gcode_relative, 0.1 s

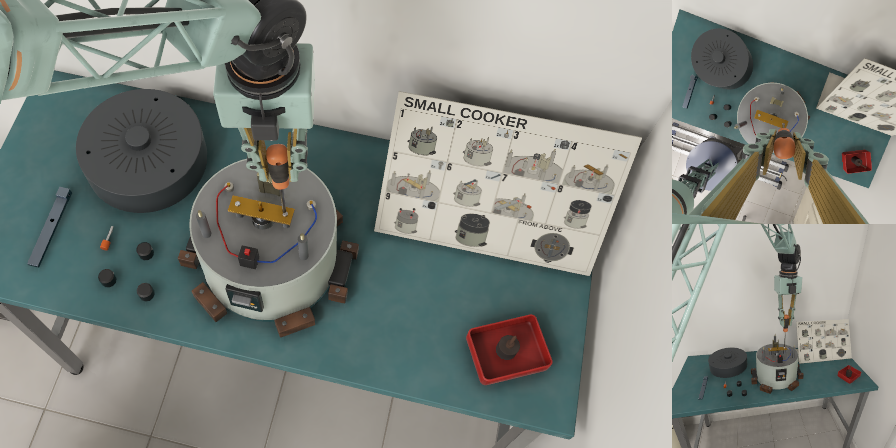R 724 -457 1123, 2 -1 -100, 22 -98 1, 31. Base. Camera 168 -679 2141, 43 10 -90, 24 -97 0

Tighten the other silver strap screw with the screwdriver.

G91 G1 X0.6 Y-1.1 Z-0.1 A0.0 B0.1 C8.6 S0.4
